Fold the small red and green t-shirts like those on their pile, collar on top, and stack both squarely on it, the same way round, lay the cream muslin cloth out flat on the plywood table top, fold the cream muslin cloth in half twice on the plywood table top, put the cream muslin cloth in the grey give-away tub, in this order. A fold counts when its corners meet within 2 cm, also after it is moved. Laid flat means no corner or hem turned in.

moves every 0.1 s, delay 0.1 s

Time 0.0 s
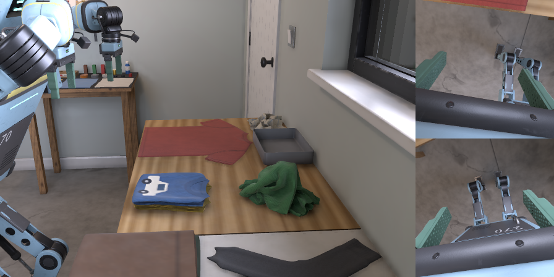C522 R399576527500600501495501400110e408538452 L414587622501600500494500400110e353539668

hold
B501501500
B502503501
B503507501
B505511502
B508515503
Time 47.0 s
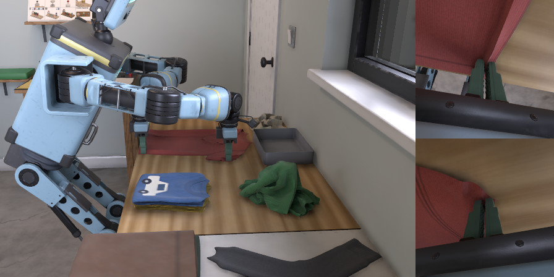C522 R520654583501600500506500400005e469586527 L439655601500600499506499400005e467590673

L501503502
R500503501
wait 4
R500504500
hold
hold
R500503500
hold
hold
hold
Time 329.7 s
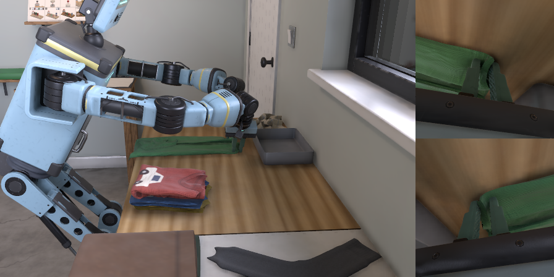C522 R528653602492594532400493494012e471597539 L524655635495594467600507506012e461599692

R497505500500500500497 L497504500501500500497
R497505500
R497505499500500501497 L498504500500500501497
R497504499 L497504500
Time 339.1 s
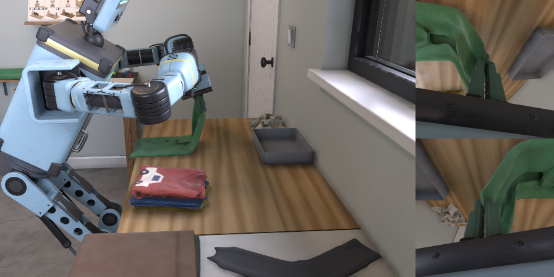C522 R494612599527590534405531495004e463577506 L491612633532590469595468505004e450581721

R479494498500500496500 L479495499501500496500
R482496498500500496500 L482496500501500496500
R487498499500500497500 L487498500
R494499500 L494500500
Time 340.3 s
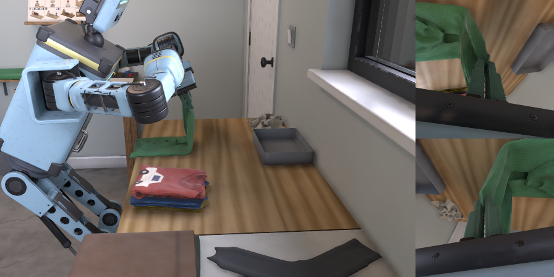C522 R485609599533588534407536495004e461576505 L482610633537588469593463505004e448580723

R504499500 L503500500 B495500500
R506500501 L505500501 B494500500
R507500501 L507500501 B494500500
R507500501 L508499501e500498501 B493500500
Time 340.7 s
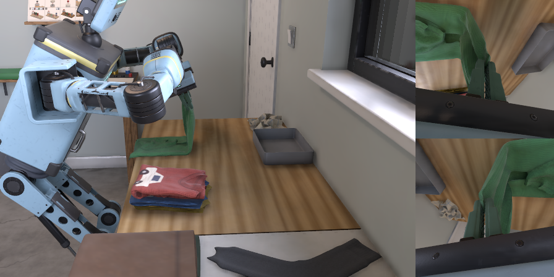C522 R485610599533588534407536495004e459577505 L481610633537588469593463505004e446580723

R509500500 L509499501e500498501 B491500500
R510499500 L509500501e500498501 B490500500
R510499501 L509500501e501500499 B490499500
R511500502 L511500501e502501497 B489499499
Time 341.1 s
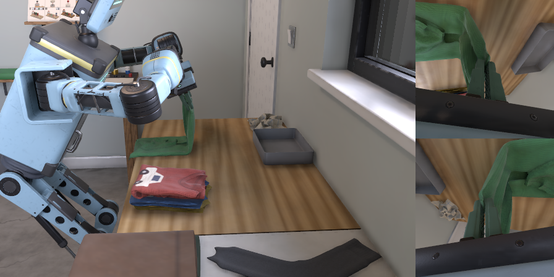C522 R485609599533588534407537495004e455577506 L481610633537588469593462505004e442579722

R512500501 L513500501e502501497 B488500499
R513500501 L512500501e501500499 B487500500
R513500502 L512500502 B487500500
R514500501 L514499502 B486500500
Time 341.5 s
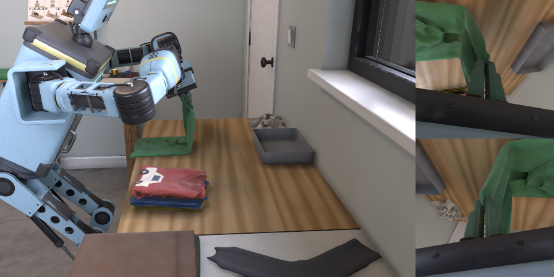C522 R485609599533588534407536495004e451577507 L482610633537588469593462505004e438580720

R515500501 L515500501 B485500500
R515500502 L515500501 B485499500
R515499502 L515500502 B484499500
R516500501e502497504 L516500502 B484500500
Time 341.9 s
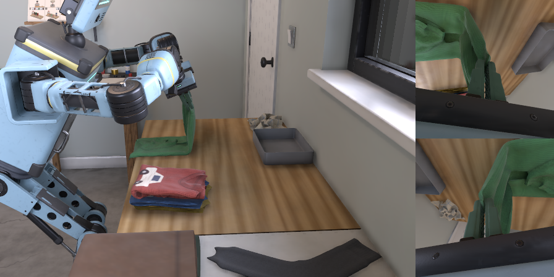C522 R485609599533588534407537495004e445578508 L482610632537588469593462505004e432580718

R517500501 L516499502 B483500500
R517499502 L516499502 B483500499
R517499502 L517499501499500500500 B483500499
R517500502 L517500501 B483500500
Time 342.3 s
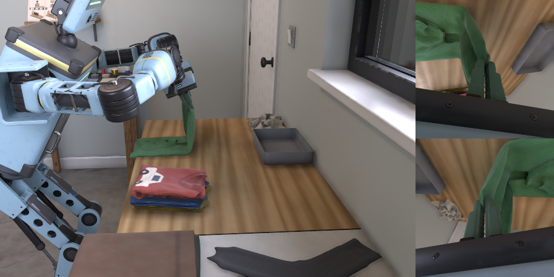C522 R485609599533588534407536495004e439577510 L482610633537588469593462505004e426580715

R518500502 L518500502 B483499500
R517500502 L517500502 B483499500
R517500501 L517500501 B483500500
R517500501 L517500502 B483500500
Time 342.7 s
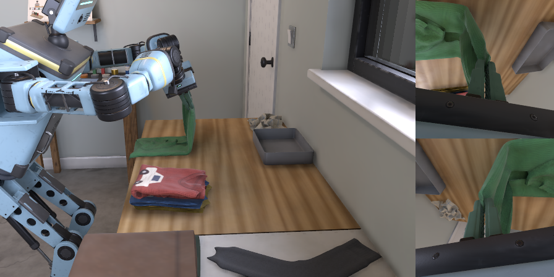C522 R485609599533588534407536495004e433577513 L482610632537588469593463505004e421581712

R517499503 L517500503 B483500499
R517500502500499500500 L516499502 B483500499
R517500501 L516499501 B483500500
R516500502 L516499501 B484499500
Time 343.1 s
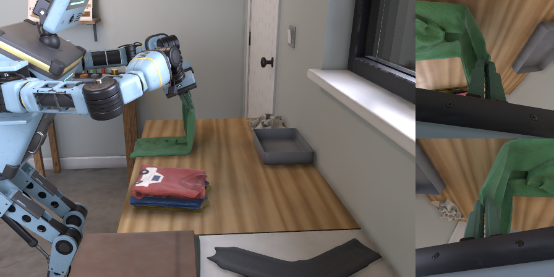C522 R485609598532588534407536494004e427578517 L482610633537588469593463505004e415581708

R515500502 L515500501 B485499500
R516500501 L515500501 B485500500
R515500501 L515500501 B485500500
R513499502 L513500502 B486500500
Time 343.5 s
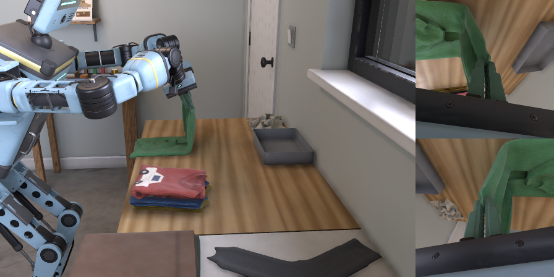C522 R486610598532588534407536494004e422578520 L482610633537588469593462505004e410580704

R513500501 L513500501 B487500500
R514500501 L513500501 B488500500
R513501502 L512500501 B488500499
R511500501 L511500502 B489499500
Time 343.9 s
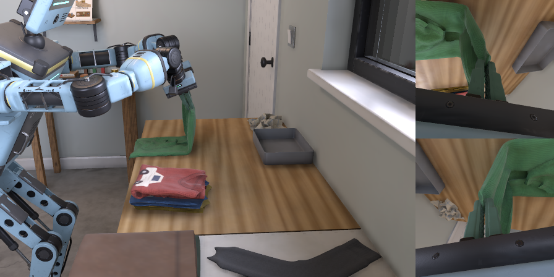C522 R486609599532588534407536494004e418577524 L482610633537588469593462505004e406580700

R509499501 L509500501 B490499500
R509500501 L509500500 B491500500
R509500501 L509500501 B491500499
R507500501 L508500501 B492500500
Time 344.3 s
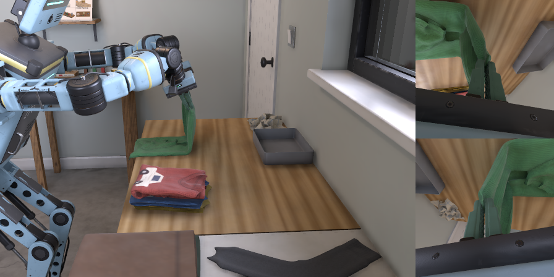C522 R485609598532588534407536494004e414577527 L482610632537588470593462505004e404580697

R506499500501500499500 L506499500 B494500500
R506500500 L505499500 B495500500
R506501501 L505500501 B496500500
L504500501 B496500500
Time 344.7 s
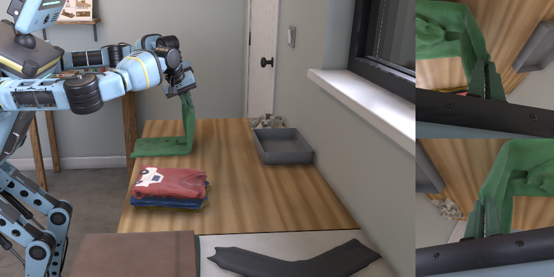C522 R485609598533588535407537495004e412577528 L482610632537588470592462505004e402579695

R502499500 L502500500499500500500
hold
hold
hold
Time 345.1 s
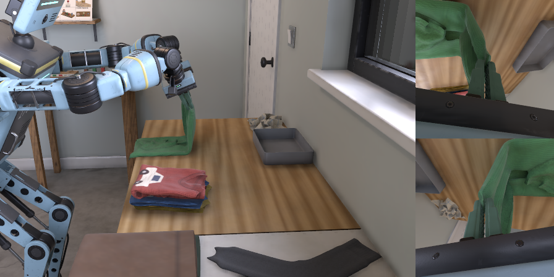C522 R485609598533588535407537495004e412577529 L482610632537587469592462505004e401579694

hold
hold
hold
hold
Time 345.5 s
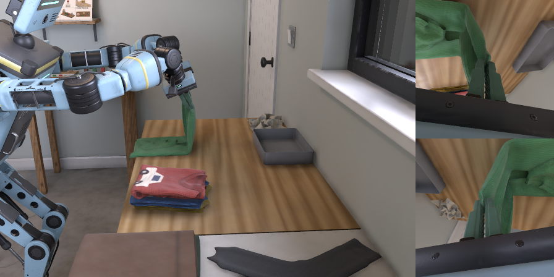C522 R485609598533588535407537495004e412577529 L482610632537587469592462505004e401579694

R493500499500500498500 L493500500500500498500
R484500498500500496500 L485500499500500496500
R479500498500500495500 L480501499501499496500
R478500498501500495500 L478502498501499496500
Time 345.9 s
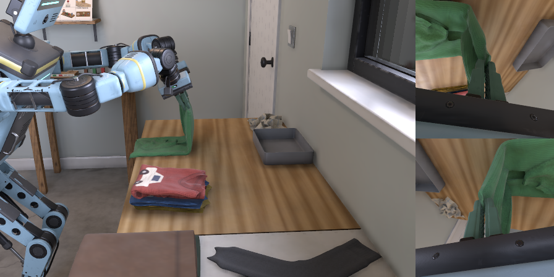C522 R480609598537586535409541495004e410578522 L476610632541586469591458505004e399581700

R478501498501500494500 L478502499501500495500
R476502498500500494500 L477503499501500494500
R474503498500500494500 L476504499501500494500
R473504498500500494500 L475505499500500494500
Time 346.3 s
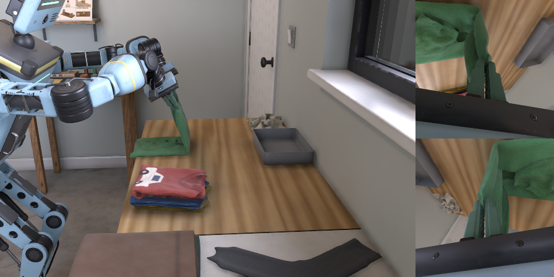C522 R469610597545582535413549495004e407579512 L466611631548582470587451505004e395582708

R473508497500500494500 L474508498500499494500
R473512497500500493500 L473512498501499494500
R473515497501500493500 L474515498501500494500
R473517498501500494500 L475517499501500494500
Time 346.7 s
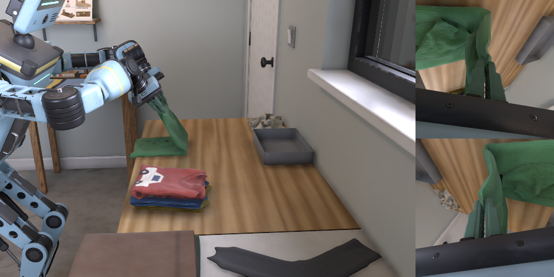C522 R458615596553577536419558495004e404583505 L454616630556577471582443505004e391586715

R475518498500500495500 L476519499501500494500
R475520497500500495500 L477521498501500495500
R477521497500500495500e494511490 L479522498500500496500
R478522497500500496500 L481523498500500496500
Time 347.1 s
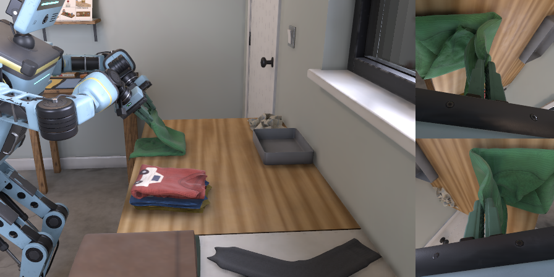C522 R447623595559573536423564495004e401588500 L444624629562573471577436504004e388592719

R481523498500500496500 L483524499501500496500
R484523498500500496500 L485523499501500496500
R487523498500500497500 L487524499500500497500
R488523499500500498500 L489523499500499498500e495513502
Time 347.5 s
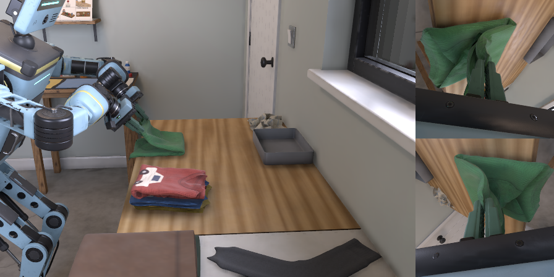C522 R439633595562570536427568495004e399595498 L437634629566569471573432504004e385600720

R490522500500500498500 L491522500500499498500e495512501
R492521499500500498500 L492520500500500498500e494513501
R493520499501500498500 L493520500500500498500e494514501
R494517499501500498500 L495518500501500498500e496511500
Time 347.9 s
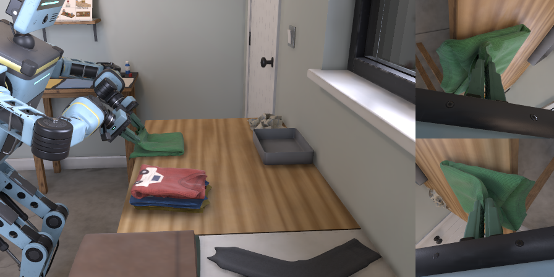C522 R435642595564568537429570496004e397601498 L433643628568567471571430504004e383605720

R497510500 L497511500
hold
hold
hold
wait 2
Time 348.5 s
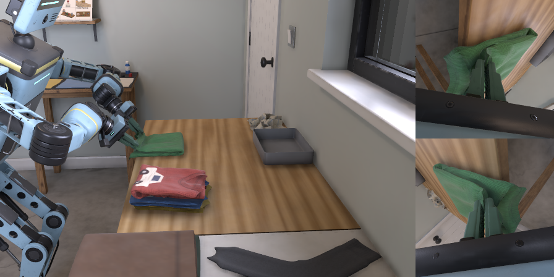C522 R435645595565567537429571496004e396603498 L433646628568567471571429504004e382607720

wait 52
R501500500 L501500500
R502500500 L503500501 B498500500
R505500500 L505500501 B496500500
R506500501 L506499501 B493500500
R508500501 L508499501 B491499500
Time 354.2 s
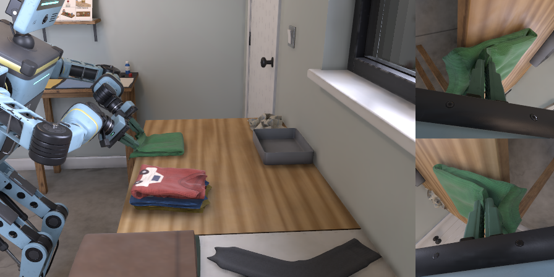C522 R435645595565567537429571496004e395603498 L433646629568567472571429504004e381606720

R511499501 L510500501 B489499500
R512499501 L512500501 B488499499
R514500502 L514499502 B487500499
R515500502 L515499502 B486500500
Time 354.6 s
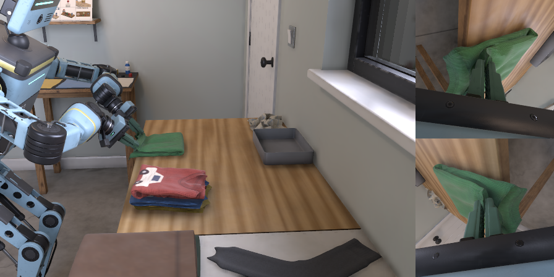C522 R435645594565567537429571496004e390603498 L433646628568567471571429503004e377606719

R515499502e504495504 L515500502 B485499500
R515499502e505493505 L515500502 B484499500
R515500501e503497503 L515499501 B484499499
R515500501e502500504 L515500502499500500500 B485499499
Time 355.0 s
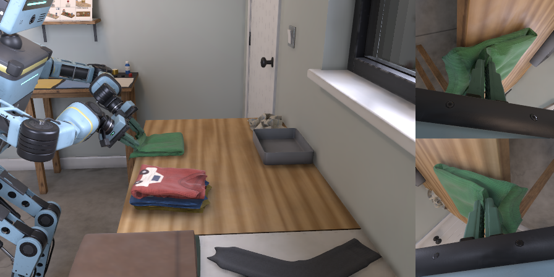C522 R435645595565567537429571496004e385601499 L433646628568567471571429503004e371605717

R515500502e503499505 L514500502 B486499500
R514500502 L514500502 B487500500
R512500501 L512500502 B488500500
R510500501 L510500502 B490500499
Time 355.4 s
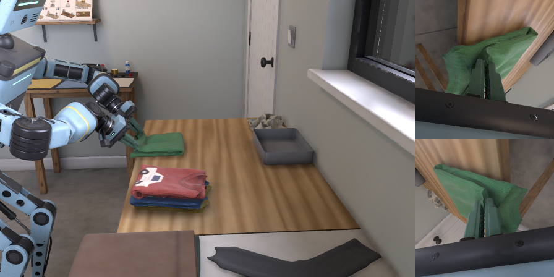C522 R435645594565567537429571496004e381600500 L433646628568567471571429504004e367604715

R508500501 L508500501 B492499500
R506500500 L506500500e503496498 B494499500
R504500500 L504500500 B496500500
hold
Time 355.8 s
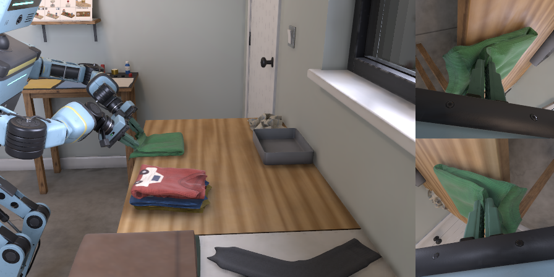C522 R435645594565567537429571496004e378600501 L433646628569567471571429504004e365603714

hold
hold
hold
hold
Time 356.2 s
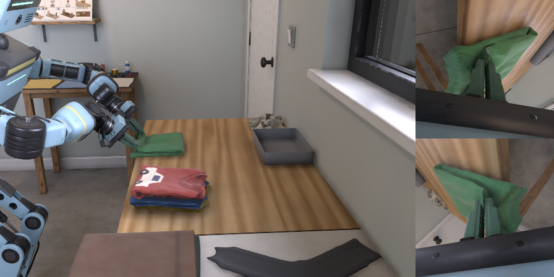C522 R435645594565567537429571496004e378600501 L433646628568567471571429504004e365603714

hold
R498502500 L497502500
R495503500 L495503500
R494503500 L494503501
